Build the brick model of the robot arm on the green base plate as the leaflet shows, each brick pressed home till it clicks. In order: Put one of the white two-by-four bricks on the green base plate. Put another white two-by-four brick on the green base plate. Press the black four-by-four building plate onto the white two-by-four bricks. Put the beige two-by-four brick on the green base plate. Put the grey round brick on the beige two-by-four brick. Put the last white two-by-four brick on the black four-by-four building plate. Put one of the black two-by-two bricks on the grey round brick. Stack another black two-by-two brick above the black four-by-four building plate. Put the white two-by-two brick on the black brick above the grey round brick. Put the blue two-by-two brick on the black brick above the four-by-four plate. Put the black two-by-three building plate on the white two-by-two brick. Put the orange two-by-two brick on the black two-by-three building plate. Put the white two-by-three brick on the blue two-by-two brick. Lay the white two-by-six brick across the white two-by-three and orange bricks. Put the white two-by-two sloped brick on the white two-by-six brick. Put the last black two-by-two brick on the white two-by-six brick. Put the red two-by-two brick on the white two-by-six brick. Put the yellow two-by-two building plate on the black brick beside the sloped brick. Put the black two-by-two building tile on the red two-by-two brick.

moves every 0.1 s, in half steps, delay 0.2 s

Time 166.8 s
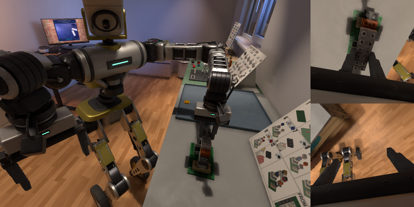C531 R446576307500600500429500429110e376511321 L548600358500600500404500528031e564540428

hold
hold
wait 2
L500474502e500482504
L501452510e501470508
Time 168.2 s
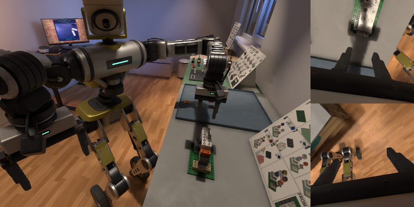C531 R446576307500600500429500429110e376511321 L553593385500600499404501527048e568538459

L521528604500498500500e474512611
L521530604502498500500
L523530604502498500500
L523532604
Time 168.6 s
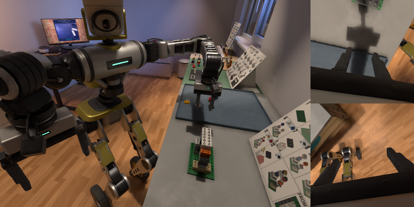C531 R446576307500600500429500429110e376511321 L558599408500600499403500525048e562541483

L523530604500498500500
L521530604
L521528604502498500500
L521530602502496500500
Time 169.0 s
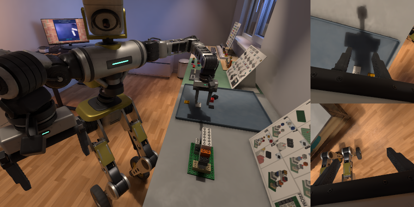C531 R446576307500600500429500429110e376511321 L563606430500600499403500524048e549545504

L520538594
L517546581
L511542549
L504534522
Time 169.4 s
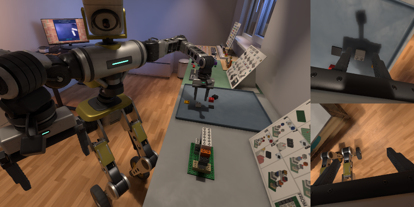C531 R446576307500600500429500429110e376511321 L567613451500600500402500522048e534545516

L503518506
L500506500
hold
hold
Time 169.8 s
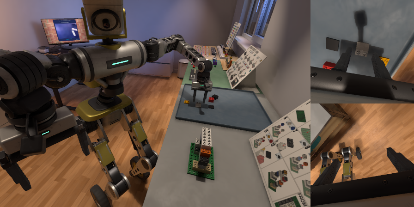C531 R446576307500600500429500429110e376511321 L568619456500600500402500522048e534544517

L500518500
L500534500
L500532500
L502520500
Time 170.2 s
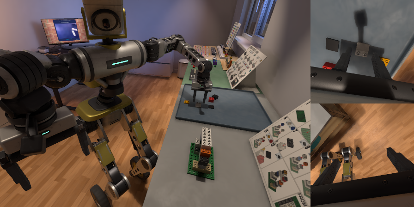C531 R446576307500600500429500429110e376511321 L568622456500600500402500522048e535544516

L500510500
hold
hold
L500500500500502500472
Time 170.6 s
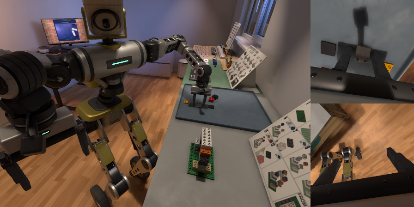C531 R446576307500600500429500429110e376511321 L568626456500600500402500522048e536544515

hold
L500500500500500500500
hold
L500498500
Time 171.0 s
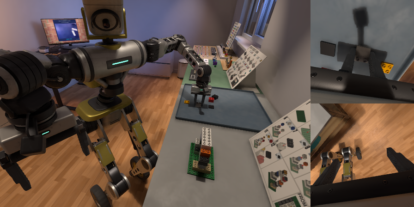C531 R446576307500600500429500429110e376511321 L568626456500600500403500523031e536544515

L500484500e490508503
L500468498
L500458500
L500456500
L500472500
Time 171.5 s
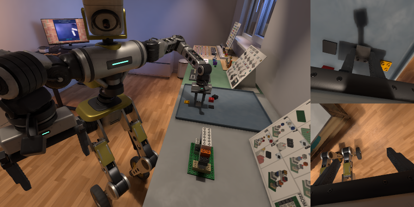C531 R446576307500600500429500429110e376511321 L568621456500600500403500523031e534545516

L500490500
hold
hold
L498478486
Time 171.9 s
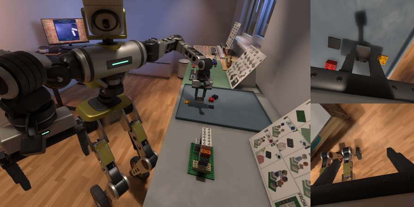C531 R446576307500600500429500429110e376511321 L568616456500600500403500523031e533545517

L494458466
L487454437
L480462414500502500500
L479468402
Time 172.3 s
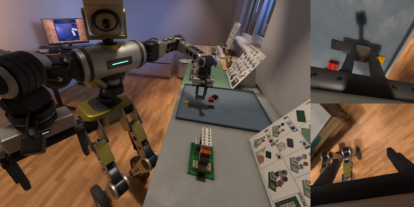C531 R446576307500600500429500429110e376511321 L566609449500600500403500522031e537545514

L477470398500502502500
L479470398e573490416
Re500498498 L479472398500502500500e566482408
L479472398e558480405
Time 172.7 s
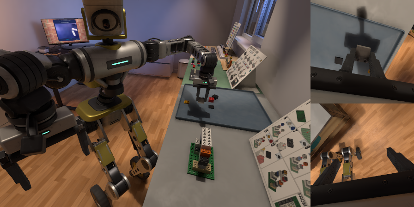C531 R446576307500600500429500429110e376511321 L562602427500600501403500524031e553544498

L479472398498502500500e549484398
L477470398498502500500e539480399
L477472398
L479472398500502500500
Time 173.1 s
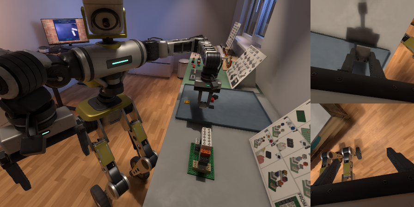C531 R446576307500600500429500429110e376511320 L557596405500600500403500525031e565539476

L479472398
L479474398498502500500
L477476398498502500500
L479478396
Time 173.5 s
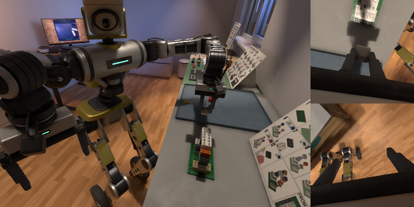C531 R446576307500600500429500429110e376511320 L553590383500600501404500526031e568536453

L479482400e479482398
L480496412500502498500
L486512429
L494528460498502500500
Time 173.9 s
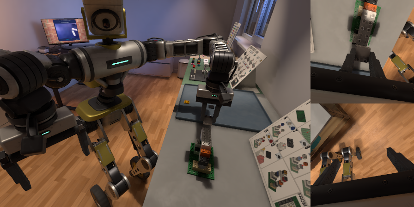C531 R446576307500600500429500429110e376511320 L548587361500600501404500527031e564533431

L498530486
L500518498
hold
hold
